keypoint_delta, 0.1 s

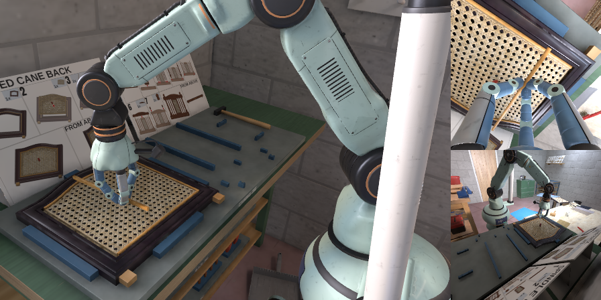R -179 479 619, 9 100 0, -51 5 -86, 3, tips 0 -13 147, 6 5 146, -6 4 147. Base. Camera 586, 5 48 87, 100 -10 0

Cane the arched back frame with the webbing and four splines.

R473510457498501495503500503t500508496i492495495m507494496
